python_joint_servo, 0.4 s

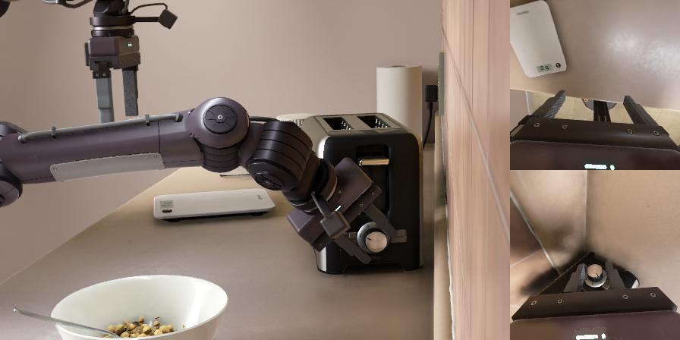R joints 105 2 -125 22 -27 45 39, 827 -53 54, 53 53 -67, -72 -14 -68, 39. L joints 168 4 -141 84 -84 79 134, 430 111 214, 0 0 -100, 0 -100 0, 110. Torso joints 547. Camera 840 -1077 359, -16 97 -19, 99 15 -4
right.servo_j([1.831, 0.041, -2.184, 0.379, -0.476, 0.790, 0.678])
right.gripper.move(0.039)
left.servo_j([2.934, 0.067, -2.457, 1.468, -1.468, 1.386, 2.341])
left.gripper.move(0.110)
torso.move(0.547)

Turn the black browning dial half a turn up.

right.servo_j([1.852, 0.182, -2.059, 0.625, -0.456, 0.575, 0.601])
